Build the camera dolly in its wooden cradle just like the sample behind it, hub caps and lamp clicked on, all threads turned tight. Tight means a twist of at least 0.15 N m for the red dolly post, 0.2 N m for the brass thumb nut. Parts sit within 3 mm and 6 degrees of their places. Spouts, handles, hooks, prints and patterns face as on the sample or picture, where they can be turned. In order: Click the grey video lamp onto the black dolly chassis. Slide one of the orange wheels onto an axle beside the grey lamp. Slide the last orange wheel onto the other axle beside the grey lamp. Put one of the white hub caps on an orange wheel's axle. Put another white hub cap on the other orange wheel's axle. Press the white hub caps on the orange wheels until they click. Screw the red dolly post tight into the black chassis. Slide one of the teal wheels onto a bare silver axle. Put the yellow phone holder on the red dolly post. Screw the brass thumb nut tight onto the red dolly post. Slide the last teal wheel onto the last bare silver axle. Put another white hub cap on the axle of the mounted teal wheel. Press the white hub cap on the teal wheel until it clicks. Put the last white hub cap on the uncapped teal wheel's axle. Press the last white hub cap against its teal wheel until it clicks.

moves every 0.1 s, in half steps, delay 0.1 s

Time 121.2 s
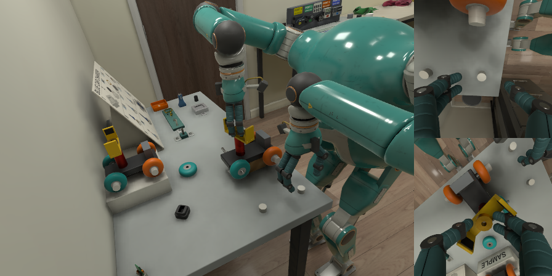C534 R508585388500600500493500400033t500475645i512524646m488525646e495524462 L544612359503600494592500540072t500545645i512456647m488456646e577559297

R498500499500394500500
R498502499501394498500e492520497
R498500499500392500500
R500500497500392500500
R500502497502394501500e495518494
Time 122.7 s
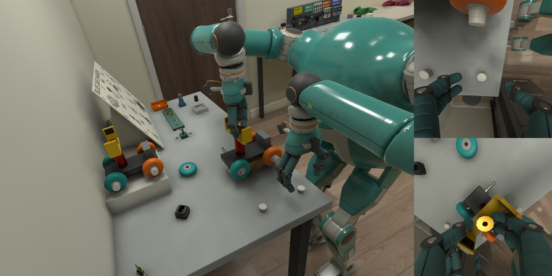C534 R508586387500600500523500597033t500475645i512524646m488525646e490540458 L544612359503600493592500540072t500545645i512456647m488456646e577559297

hold
hold
R500500500500500500500t500503500i500497500m500496500
Ri500496500
Rt500504500m500496500
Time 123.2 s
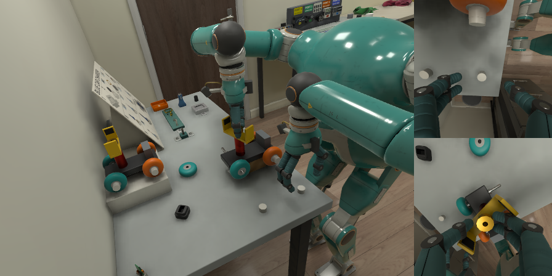C534 R508586387500600500509500600030t500476645i512523646m488523646e490541458 L544612359503600493592500540072t500545645i512456647m488456646e577559297

Rt500503500i500496500m500496500
Rt500503500i500501500m500495500
Rt500501500i500499500m500498500
Rt500511496i500491497m500491497
Rt500520491i500483494m500483493
R501500498500504500500t500518493i500485495m500484494
